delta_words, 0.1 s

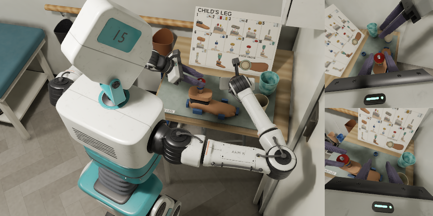R 224 1080 940, 6 71 70, 100 0 -9, 54. L 88 1081 958, 78 63 7, 9 0 -100, 41. Base. Camera 1285, -6 80 60, 100 7 0

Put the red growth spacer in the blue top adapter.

L down 4 close 10 B500500500
